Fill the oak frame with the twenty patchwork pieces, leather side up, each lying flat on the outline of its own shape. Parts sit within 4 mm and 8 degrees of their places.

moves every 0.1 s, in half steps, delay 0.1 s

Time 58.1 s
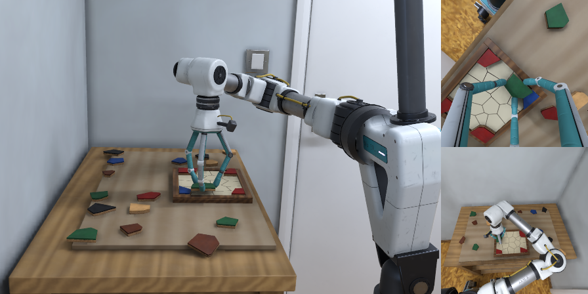C515 R499611558500600499406500466045t500472700i525515699m476514700e546560630

R503510499
R501508498
R501504498
R501500496
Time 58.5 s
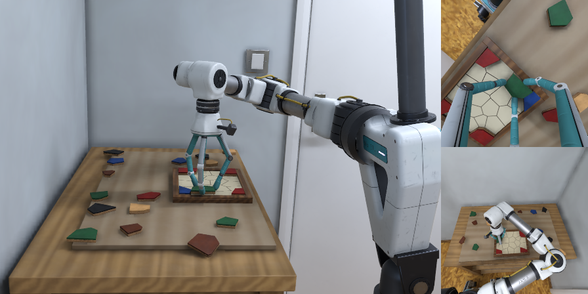C515 R499613558500600500406500466045t500472700i525515699m476514700e546560630

hold
R499498496t500504499i495496499m506497499
hold
hold
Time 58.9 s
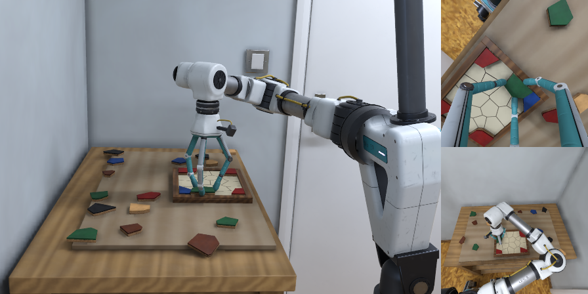C515 R499614558500600500406500466045t500472700i525515699m476514700e546560630

hold
Rt500503499i496498499m505497499
Rt500501500i499499500m502499500
Rt500499500i501500500m499500500
Rt500499500i501501500m499501500
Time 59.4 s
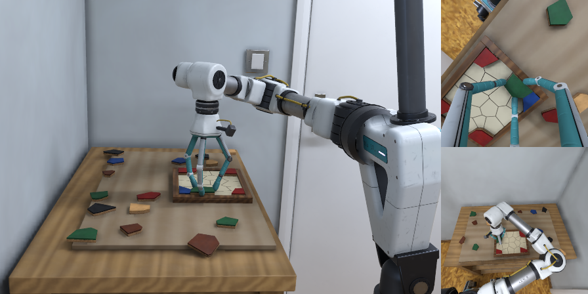C515 R499614558500600500406500466045t500471700i526514699m476515700e546560630

Rt500498500i502501500m498501500
Rt500498500i503502500m498501500
Rt500498500m498501500
hold
